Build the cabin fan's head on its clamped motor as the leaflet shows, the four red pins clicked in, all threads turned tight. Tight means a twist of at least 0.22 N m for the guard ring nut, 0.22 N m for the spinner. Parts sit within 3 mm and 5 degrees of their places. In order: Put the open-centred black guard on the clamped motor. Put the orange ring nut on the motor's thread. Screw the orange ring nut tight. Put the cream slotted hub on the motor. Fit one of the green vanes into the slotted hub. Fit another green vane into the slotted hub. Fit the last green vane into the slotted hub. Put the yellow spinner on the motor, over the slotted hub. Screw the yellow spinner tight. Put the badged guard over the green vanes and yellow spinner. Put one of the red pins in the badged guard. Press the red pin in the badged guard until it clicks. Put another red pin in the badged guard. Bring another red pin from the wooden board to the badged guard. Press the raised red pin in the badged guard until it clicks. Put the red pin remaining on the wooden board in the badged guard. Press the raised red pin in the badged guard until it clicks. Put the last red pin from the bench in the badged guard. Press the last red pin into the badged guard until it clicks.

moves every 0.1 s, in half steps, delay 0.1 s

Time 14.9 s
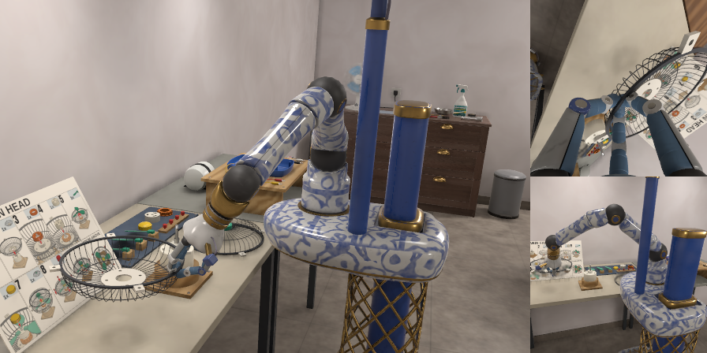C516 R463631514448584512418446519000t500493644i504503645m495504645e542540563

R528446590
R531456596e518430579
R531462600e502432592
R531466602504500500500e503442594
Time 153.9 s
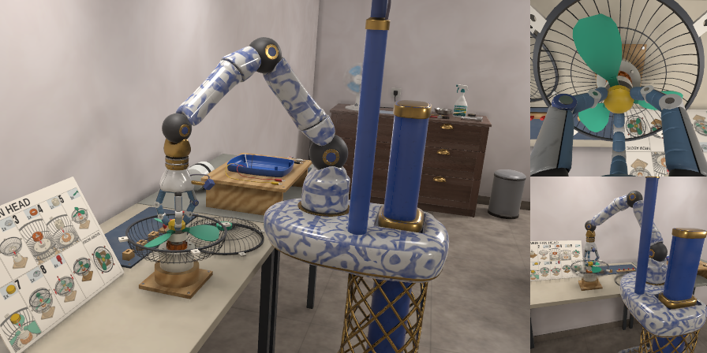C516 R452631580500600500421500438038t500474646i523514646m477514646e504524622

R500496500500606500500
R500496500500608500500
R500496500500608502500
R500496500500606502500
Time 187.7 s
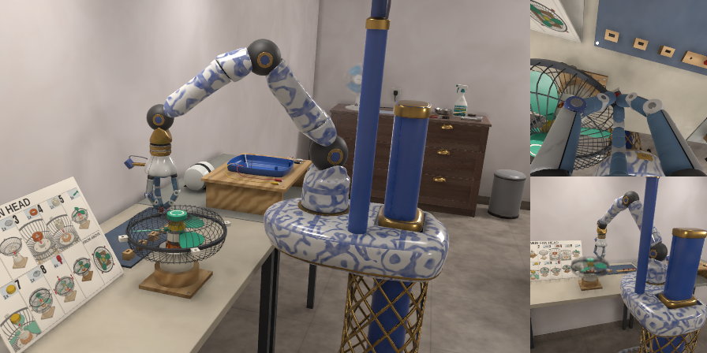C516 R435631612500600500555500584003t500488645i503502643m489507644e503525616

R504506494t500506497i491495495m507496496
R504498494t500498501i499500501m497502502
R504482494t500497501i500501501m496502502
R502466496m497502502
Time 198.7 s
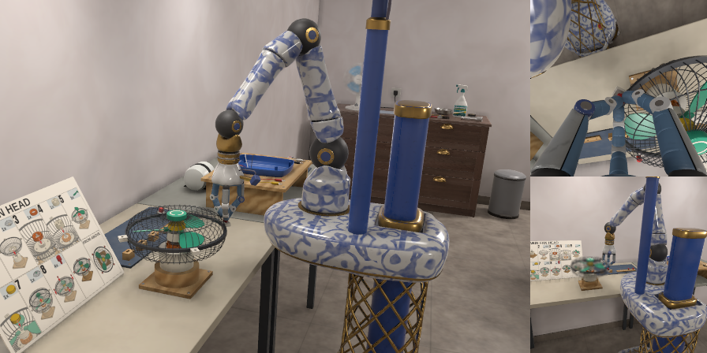C516 R484631596500600500411501455002t500499643i511507645m489507645e530510629

Rt500500501i493496497m507496497
R498508500t500498502i495497498m504497498
R498496500
R498478500
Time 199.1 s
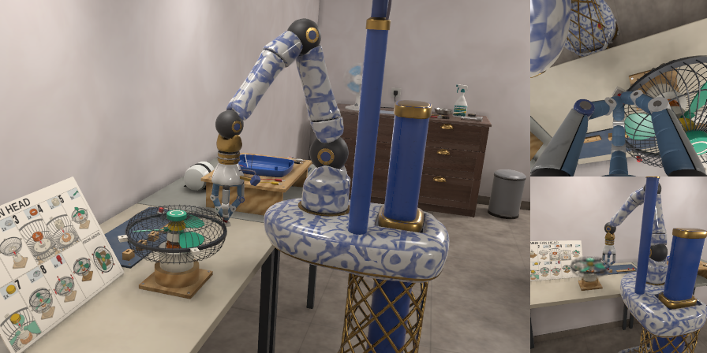C516 R484631596500600500411500455001t500498643i510506646m490506645e530510629

R498462504500500502500m504498498
R493452517497502508500t500496501i498500499m502500499
R483454537493504517500t500489502i503502500m497502500
R463476571495508518500t500484502i507504501m494504501
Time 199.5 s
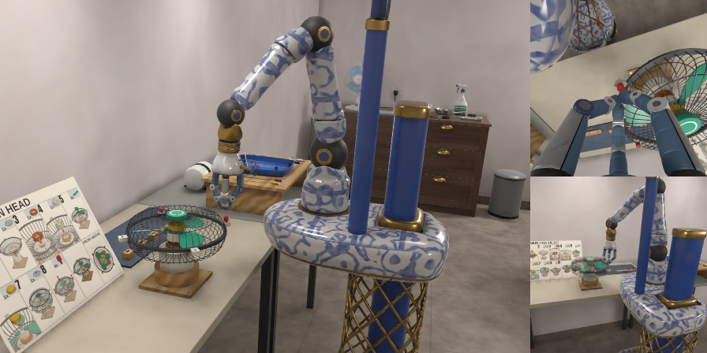C516 R482623599496600499411496455002t500496644i510505646m490505645e539509627

R449500596497514516500t500487502i507504501
R439520608499518516500
R442530610501518518500m498502501
R443536608505518520500
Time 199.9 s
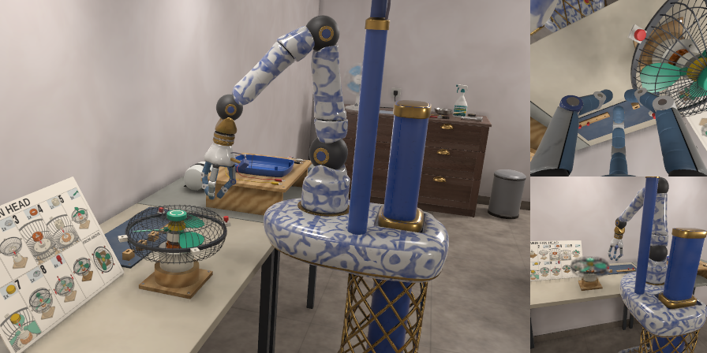C516 R471623619483599497408483465021t500481647i516509646m484509646e543508628

R443540606505520520500
R443544604505520520500
R443546604507520520500
R443548602507518512500
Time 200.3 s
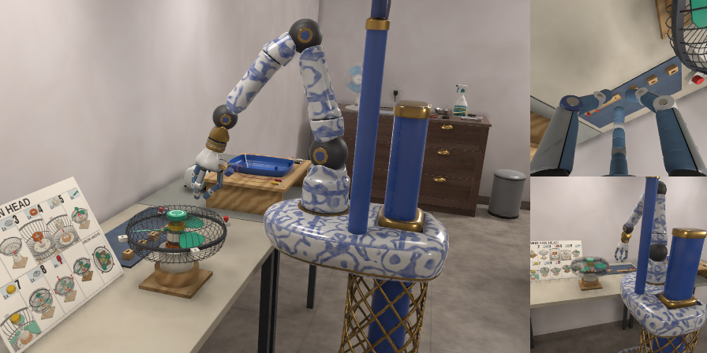C516 R458632642470595503407472477023t500481647i517510646m484510647e532510638

R443550602504518506500
R443554602502520502500
R443556602502520496500e426554561
R443560600497518480500e428574587
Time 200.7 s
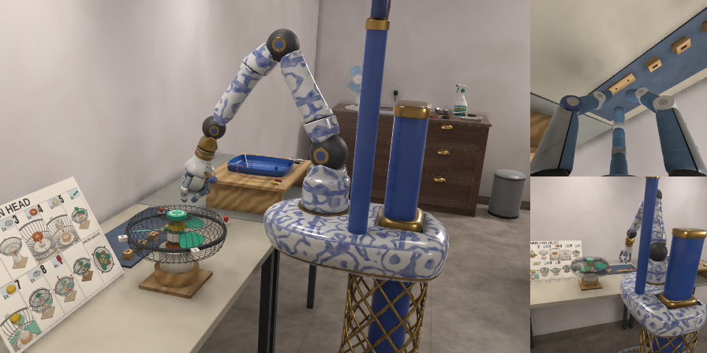C516 R446643663468594509405469490023t500481647i517510646m484510647e517518648

R443562598488518465500e427596597
R451558580485514461500e430604583
R466548557486508467500e440596558
R480534533491504481500
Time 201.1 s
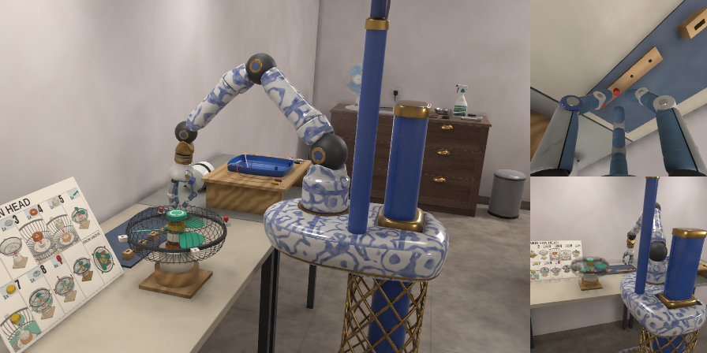C516 R436655682493600503400493502023t500481647i517510646m484510647e502537667

R491522517497502492500
R496512506500502498500
hold
R500502500500500500500
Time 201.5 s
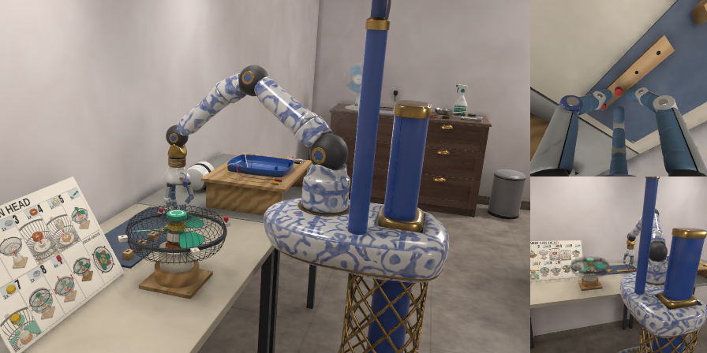C516 R434659685500600499400500504023t500481647i517510646m484510647e497546672

hold
R500500500
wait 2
R500516500
R500534500t500503500i498499500m502498500
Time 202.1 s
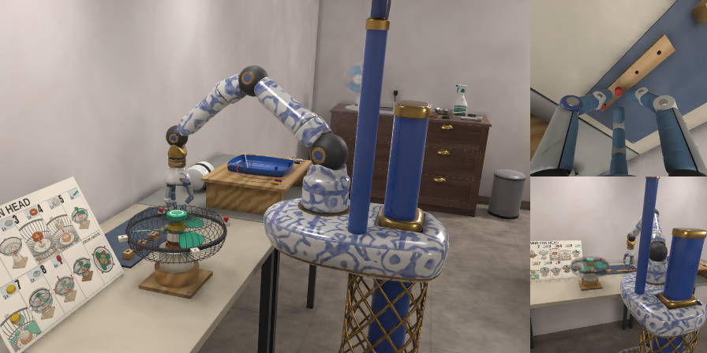C516 R434660685500600499400500504023t500481647i517510646m484510647e496547672

R500534500t500505500i496498500m504497500
R502524498t500505500m504497500
R502512498t500505500i496498500m505497500
R500506500t500505500i496498500m505497500
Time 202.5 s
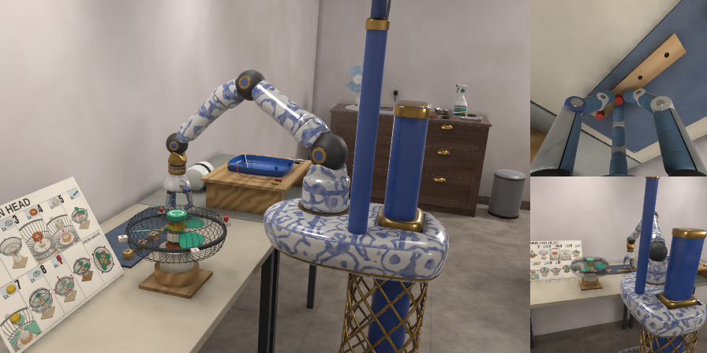C516 R434666685500600499400500504014t500486647i514508646m487507647e494550672

Rt500505500i496498500m505497500
Rt500505498i494497497m506496497
R500496500t500514491i481489487m519489486
R500484500t500523484i471483476m530484475
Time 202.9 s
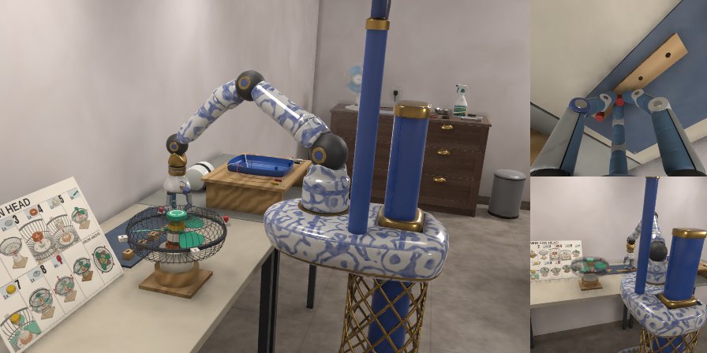C516 R434667685500600499400500504009t500489647i512507647m489506647e494551673

R500470500t500525482i469481473m532483472
R500454500t500524484i469482474m531484474
R500444500
R500450498
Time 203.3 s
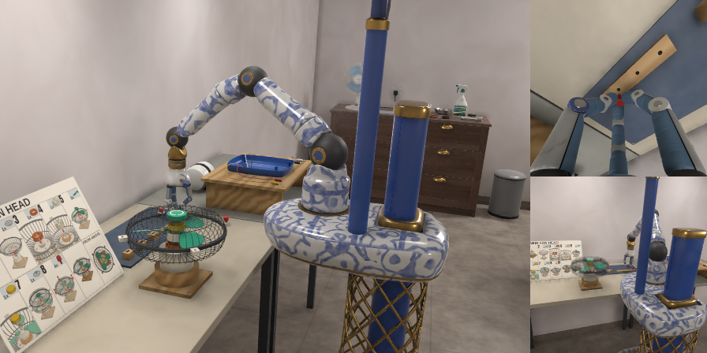C516 R434659685500600499400500504007t500490645i511507646m490505646e496547672

R502466500
R500482500
R500494500
hold
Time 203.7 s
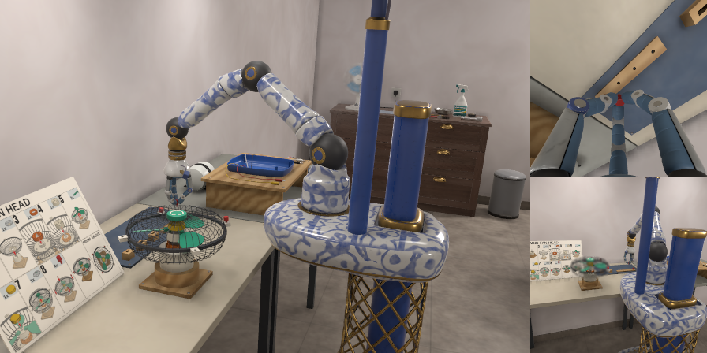C516 R434653685500600500400500504007t500490645i511507646m490505646e499543670

hold
R499476488505502510500
R500452470510502521500
R498434438513506539500
R494432410514512551500i470481474m532485474
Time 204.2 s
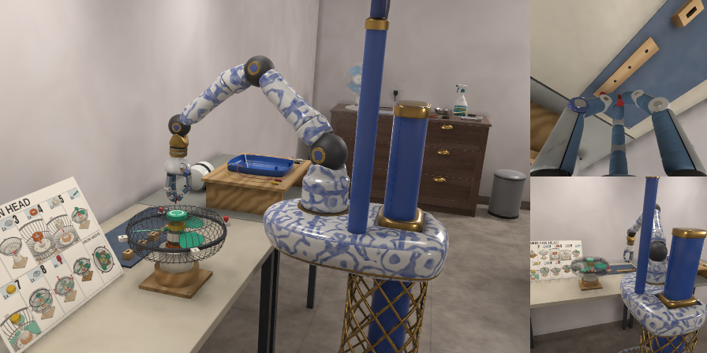C516 R434648682492600503400492504007t500490645i511507646m490505646e502537667

R493436392505514546500
R492444382494514534500
R488452383488512525500
R488458381485512519500
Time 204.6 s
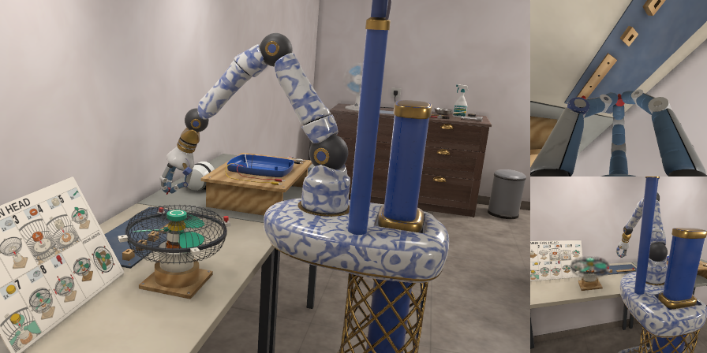C516 R431634661462592510409461513007t500490645i511507646m491505646e513520648

R488462379483512513500
R485464377478510508500
R486468379476510506500
R486470379476510506500
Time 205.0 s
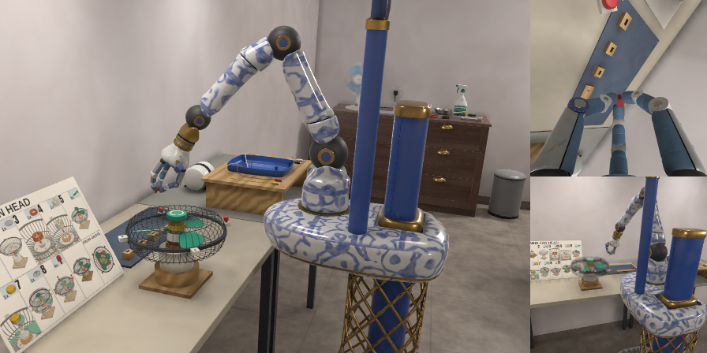C516 R428626635453588503415454526007t500490645i511507646m491505646e518516635

R487474375476510508500
R487476375476510506500
R485478375478510496500
R483482375483510483500e470516472
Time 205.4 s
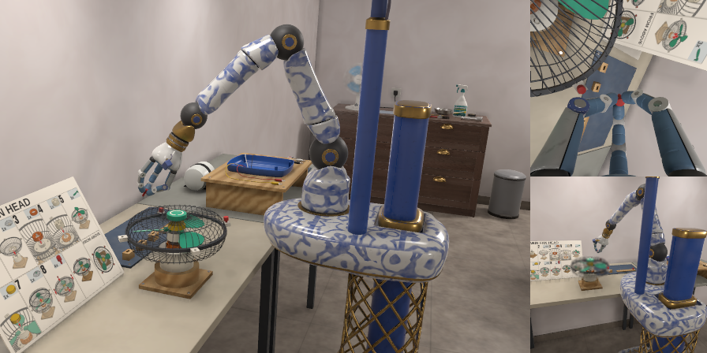C516 R425620608449585492420456541007t500490645i511507646m491505646e519515627

R479488373492512465500t500523485i469481473e440536466
R479492375500512446500
R482502383508510441500
R483514395514510447500
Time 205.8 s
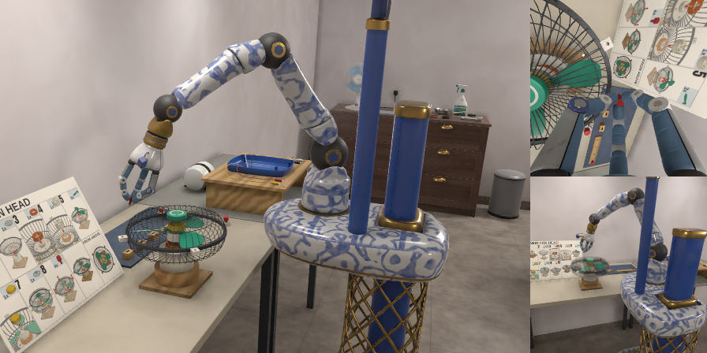C516 R421617581470595490416479551007t500490645i511507646m491505646e506523619

R489530423513508461500
R495548456508504477500
R497546486503500492500
R498532496
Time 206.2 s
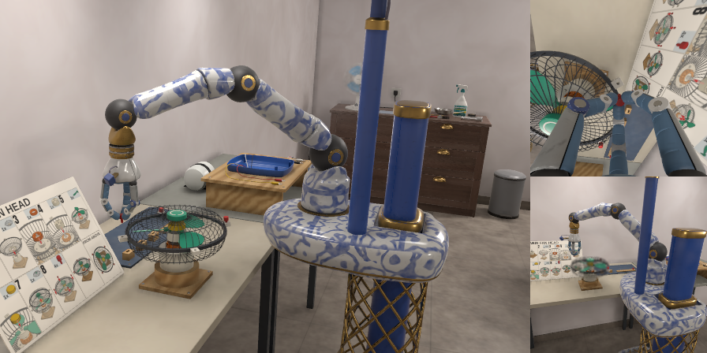C516 R420623564500600499416500555007t500490645i511507646m491505646e489544604

R500518500
R500508502t500522485m532486473
R500502502
hold
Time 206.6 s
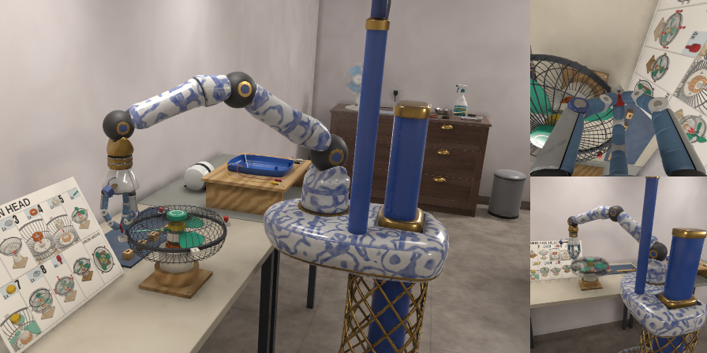C516 R420628564501600500416501554007t500490645i511507646m491506646e487546604

R500500500
hold
Rt501522486i467483473m530484475
hold
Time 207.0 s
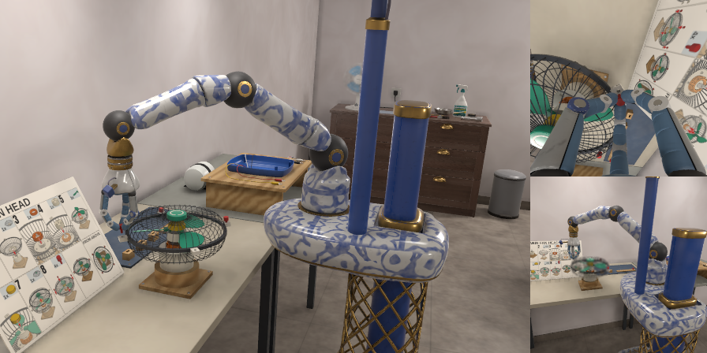C516 R420628564500600500416501554007t500490645i513505646m493507645e487546604

Rt501516491i471489480m522486483
R500504500t501514492i471494482m517485486
R502512498t501513493i467496481m513483488
R502520498t501513493i466497480m513482488
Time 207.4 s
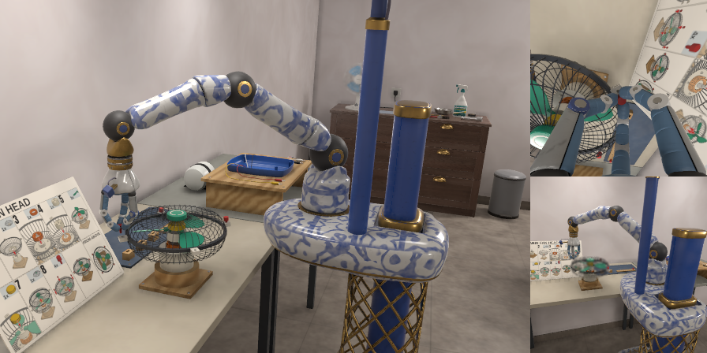C516 R420629564500600500416501554008t500491645i517500646m497510644e487546604

R502520498t501514492m513482487
R502520500t502514492i467496480m516483486
R500528500t502517490i466493478m521481482
R500534500t500521486i470487478m526481477
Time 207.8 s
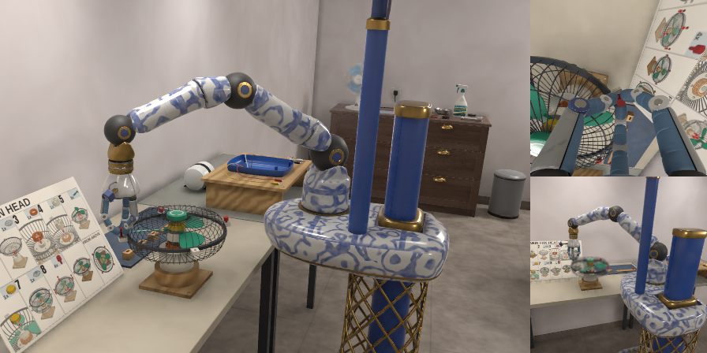C516 R420631563500600499416500554007t500491645i514504645m493508645e487546603

R500540500t500523484i467485475m528480474
R500542500i467486476m528480475
hold
R496512500t500515490i473494482m520482481
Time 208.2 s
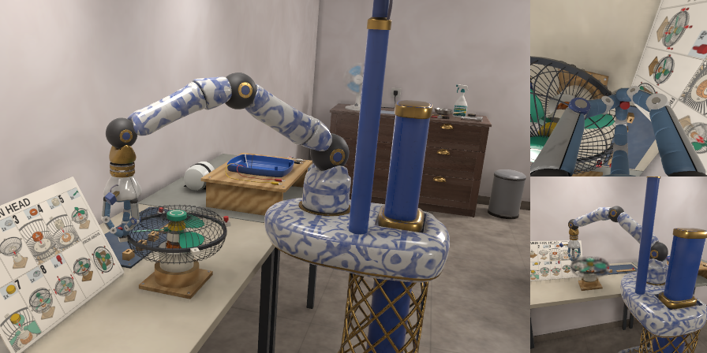C516 R420635563500600499416500554000t500497641i509496641m500507641e487547603

R498504500
R498498500t500493506i500510506m488496508
hold
R500498500t500495505i498510505m489495507
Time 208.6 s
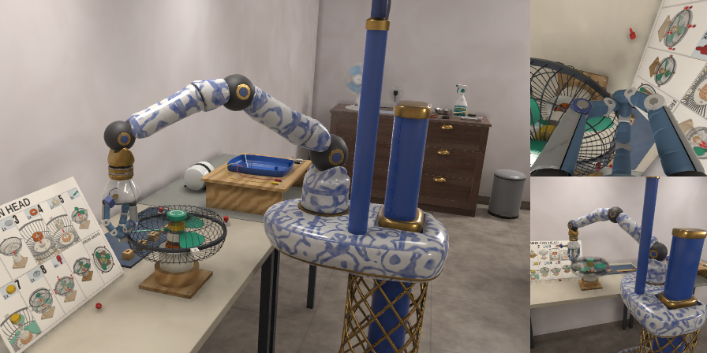C516 R420634563500600499416501554000t500498641i510495642m507507639e486548603

Rt500499503i495508503m493495504
Rt500501503
Rt500501502i493507502
Ri492506501
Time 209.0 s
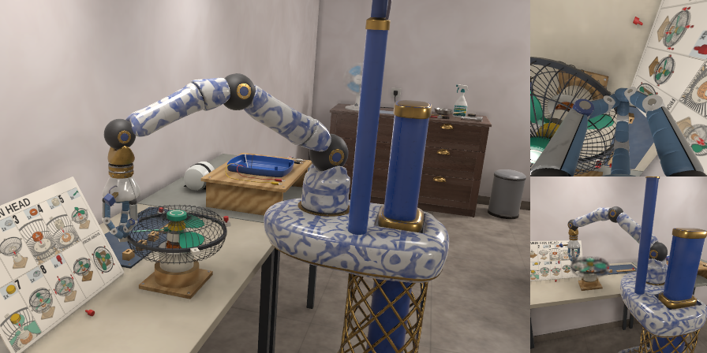C516 R420633563500600499416501554000t500496646i511496645m502507645e487547603

R498508500t500507496i485501494m506488494
Rt500515490i476496486m515483486
Rt500522484i468492476m522479477
Rt500525482i464490472m523477473
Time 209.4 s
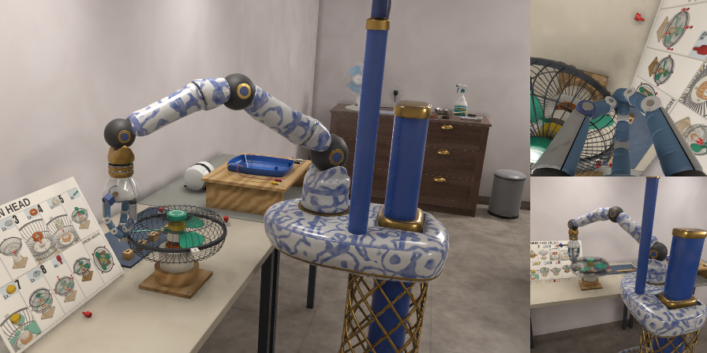C516 R420633563500600499416500554000t500497646i510496646m504507644e487547603

Ri465490473
R502492500t500520486i467493476m516478480
R500470500t500510493i479503488m504481491
R500474502t500505496i484506493m499483495
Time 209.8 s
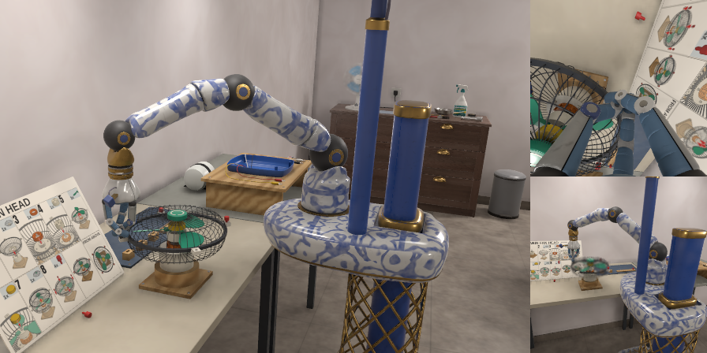C516 R420634563500600500416501554011t500508640i502486639m518507636e487547603

Rt500488506i502517507m479494510
R500500500i500516505
hold
hold
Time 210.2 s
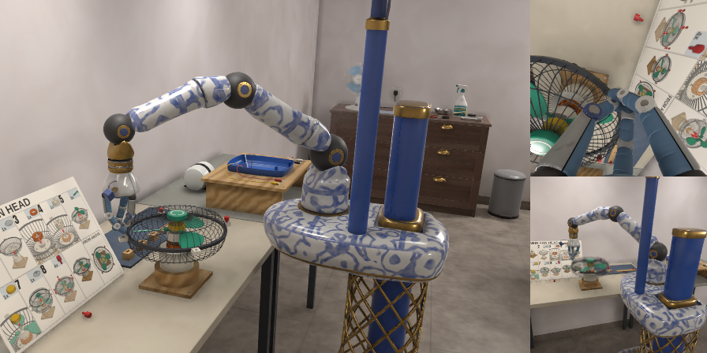C516 R420630563500600500416501554008t500505642i508488644m515507638e487546603

Rt500494503
Rt500494503i494512502m483497507
hold
hold
R500496502i494507500m487500506
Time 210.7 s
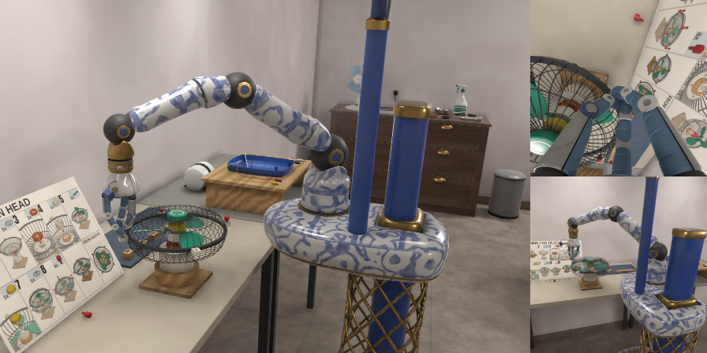C516 R420630563500600500416501554002t500499645i512492647m510506640e487546603

R500490502t500494501i497508500m484501506
R500486500t500487501i503512500m479504506
R500480500t500482501i507514500m476506505
R504466502498498502500t500485501i507511500m481506503
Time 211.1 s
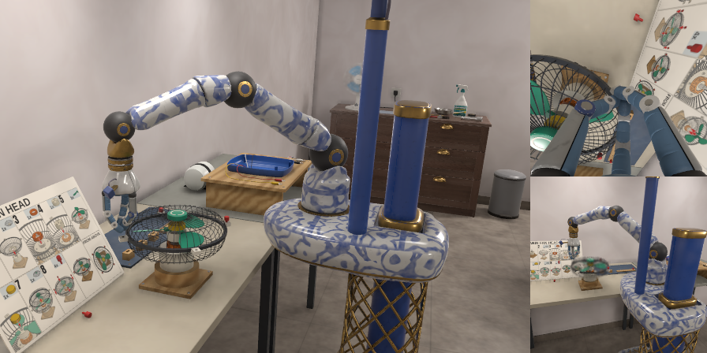C516 R420629563500600500416501554002t500494646i513496647m502508643e488546603

R513454507497496508500i505508500m489502501
R535452520491486521500
R558458530488474533500i500503500
R579464541487466545500i499502500m500499501
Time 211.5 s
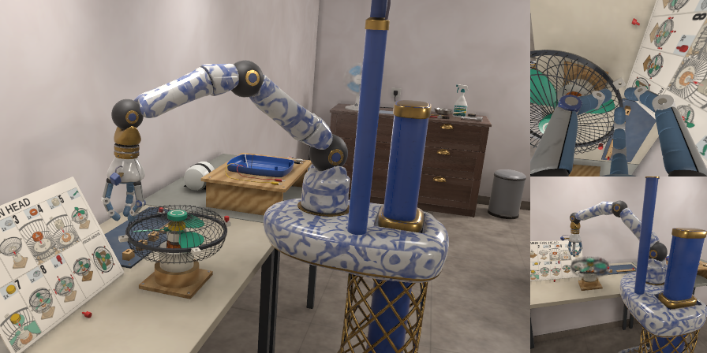C516 R423621565493600496414496550025t500480647i519509647m483511646e494535608

R596474547488460553500
R608484555492454553500m500499500
R616492560503452542500
R617498562518452523500
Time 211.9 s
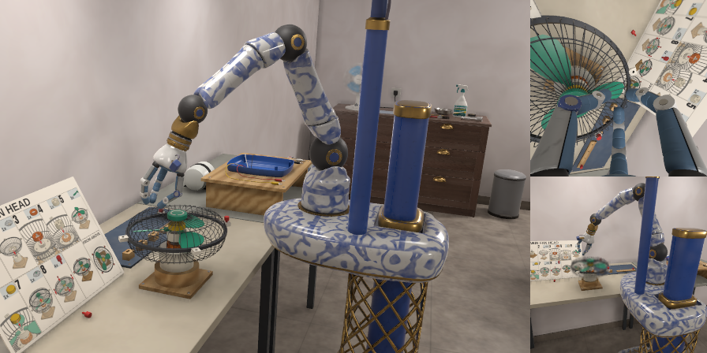C516 R441614574460590481410465525025t500479647i518510647m482511647e524513621

R614506560532450494500
R608512557540450469500
R602520551541450453500
R591528546537454449500
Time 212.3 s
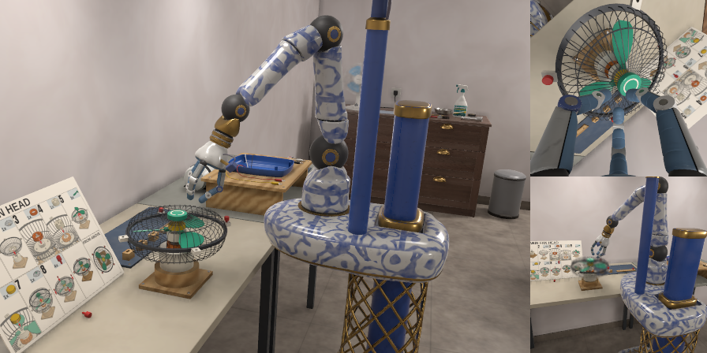C516 R466615587465592484408463484025t500479647i518511647m482510646e546508625

R571536537529466454500
R548538525520478467500
R523532512509490481500
R508522503503496492500
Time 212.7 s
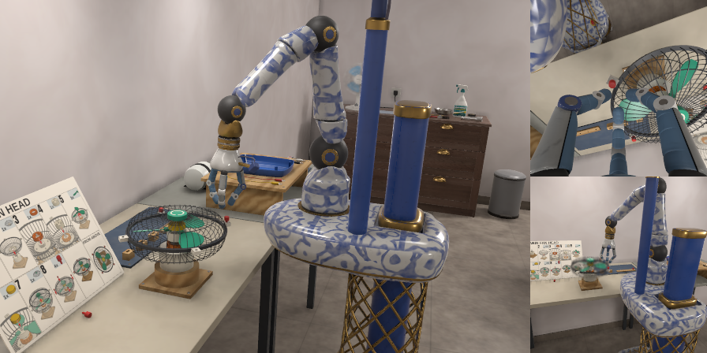C516 R482622596496600499410496456025t500479647i518511647m482510646e541508625

R502512500502500496500
hold
hold
hold
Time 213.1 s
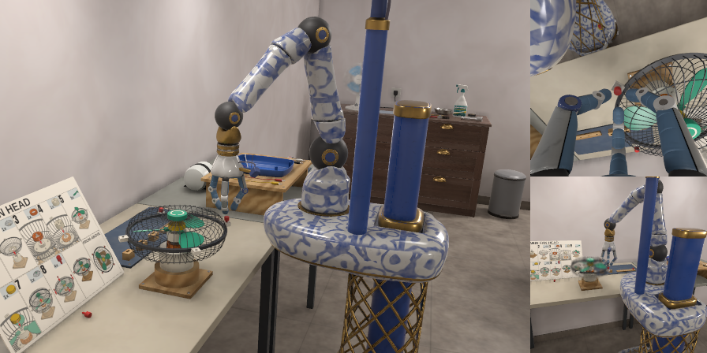C516 R483625596500600500411500455025t500479647i518511647m482510646e537509625

hold
R502504502t500505500i495497500m504498500
R504508502
R504508502t500505500i495497499m504498500
R500508500t500505500i494496499m504498500
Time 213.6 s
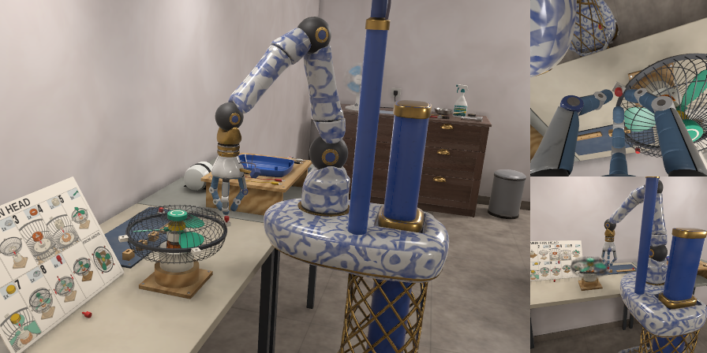C516 R484626596500600500411501455019t500483647i515509647m484509647e537509625

R500508500t500505500m504498500
R500508500t500505500i496497500m504498500
R500506500t500505500i496498500m504497500
R500506500t500505500i496498500m504497500
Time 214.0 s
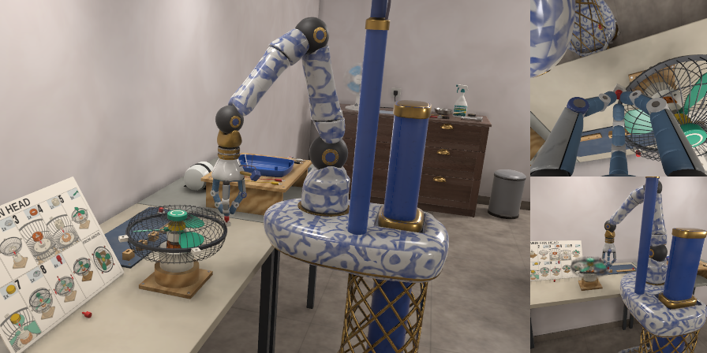C516 R484628596500600500411501455008t500489647i509505646m489507647e535509625

R500506500t500505500i496498500m505497500
R500504500t500505500i496498500m505498500
R500504502t500502499i498499499m502499499
R500506502t500506497i494496496m506497496
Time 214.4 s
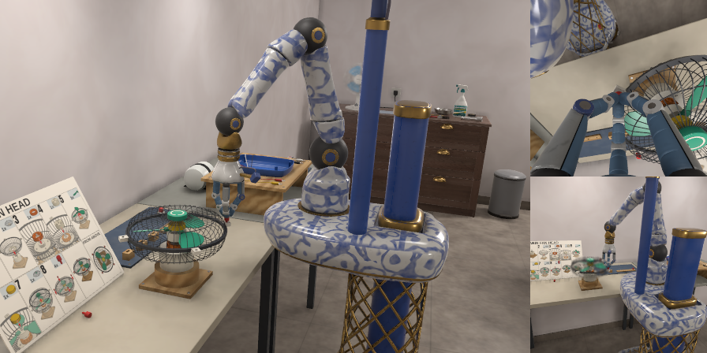C516 R484629596500600500411500455000t500493648i507504648m492504648e534510625

R500510500t500508496i491494495m509495495
R500514500t500513494i485491491m515491491
R500516502t500515491i481488487m519489488
R502518502t500515492
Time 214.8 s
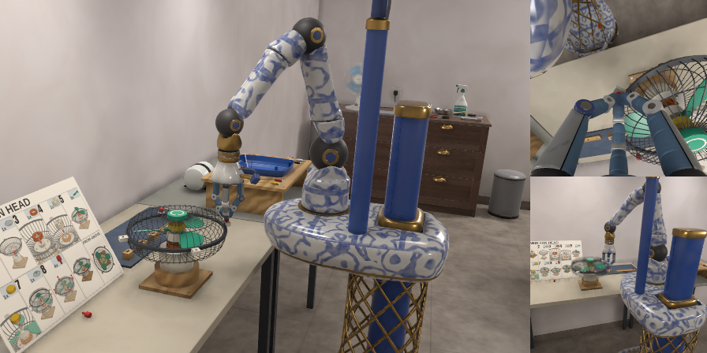C516 R483630596500600500411500455000t500494647i506504647m493504647e533510625

hold
hold
R502510500
hold
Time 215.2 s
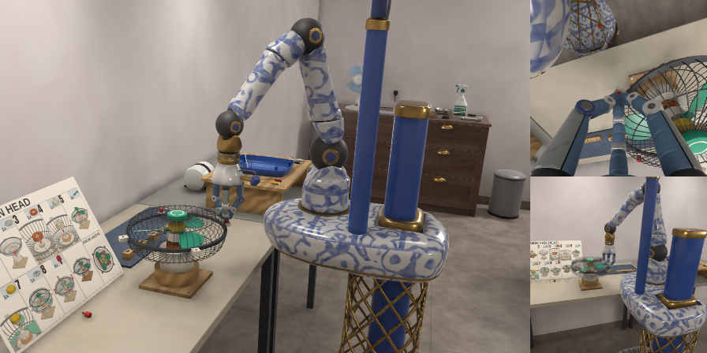C516 R484631596500600500411500455000t500495647i506505647m493504647e532510625

hold
R500512500
R500514500
R502506500
R502494500
R502476500
R500456504t500514492i482488488m518489488
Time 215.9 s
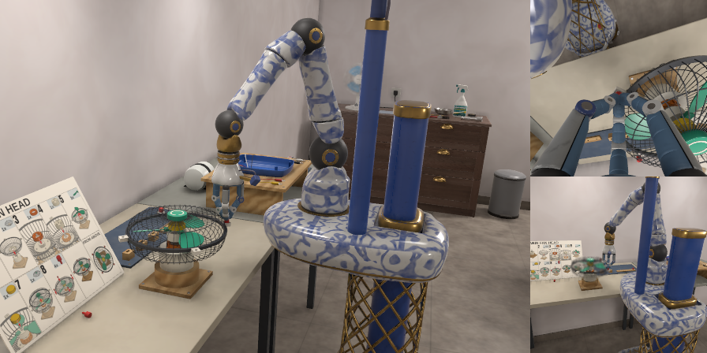C516 R484630596500600500411501455000t500495647i505505647m494504647e533510625

R492454525497500510500t500507495i489492492m511493492
R477464550493504519500t500495498i502500497m499500497
R464486583495510518500t500487499i510505499m490505499
R451508608499514514500t500487500i511506500m490506500
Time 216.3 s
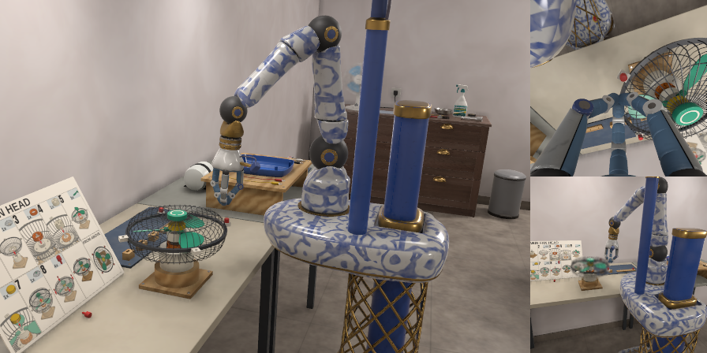C516 R480622603492600497410491457000t500492646i507504646m493504646e544508626

R444524618501516512500
R444530618503518514500
R448534616505520516500
R448538616507520520500
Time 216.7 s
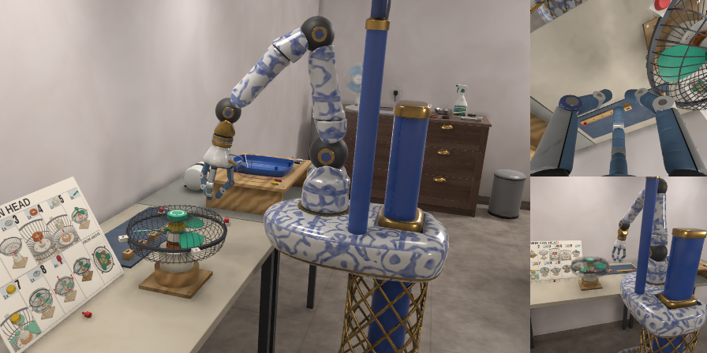C516 R469627628482598499407483468023t500480646i516510646m484509646e540508630

R448542616508518522500
R450544614510518521500
R450544614509520515500
R448546612507520508500
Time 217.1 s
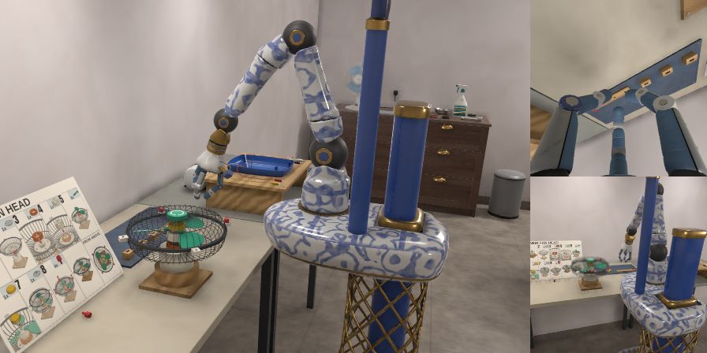C516 R458636652469595507406471480023t500480646i517510647m483510646e528512637

R446550612504518502500
R446552612502518498500
R448556612495518484500
R447558608488518469500
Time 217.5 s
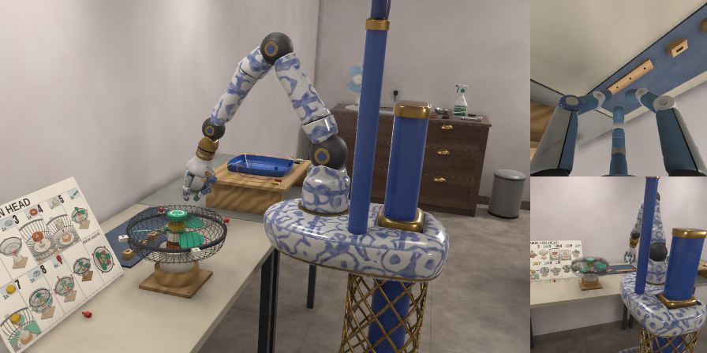C516 R446646676472595512404472492023t500480646i517510647m483510646e513521649

R452556594483514463500
R463548571482510465500
R479536542488506477500
R489524521495502490500
